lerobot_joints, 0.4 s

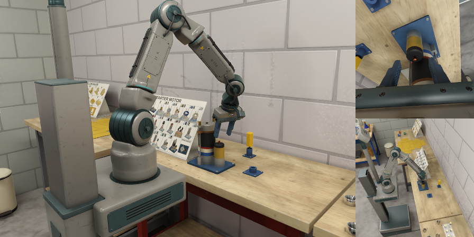R joints -13 24 -28 119 44 48 -120, 498 -7 164, 10 33 -94, -96 28 0, 54. Torso joints 580. Base. Camera -403 -743 500, 65 73 -22, 74 -67 -3
{"j1.pos": -13.0, "j2.pos": 23.6, "j3.pos": -28.4, "j4.pos": 119.5, "j5.pos": 44.1, "j6.pos": 47.7, "j7.pos": -119.8, "grip.pos": 49, "t1.pos": 580.2, "forward.pos": 0.0, "left.pos": 0.0, "turn_left.pos": 0.0}

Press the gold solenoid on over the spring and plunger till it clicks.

{"done": true}
